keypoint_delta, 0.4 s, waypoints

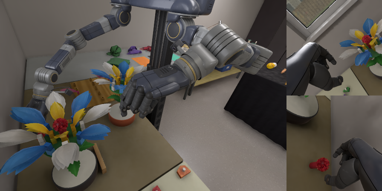R -427 518 434, -25 97 -1, 7 0 -100, 30, tips 15 15 124, 15 79 126, 7 43 74, -10 40 66, -21 39 60. L -1 220 247, -32 94 -12, 88 35 34, 19, tips 15 -23 125, 15 -71 126, 7 -44 75, -10 -40 66, -21 -39 59. Base. Camera 625, 5 57 82, 100 -9 0

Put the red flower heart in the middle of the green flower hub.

R497543490501501491500500508t500506500i500495500m500500499r500500500l500500499 L500500500504501502496498499t500500500i500500500m500500500r500499499l500500500 B500500500
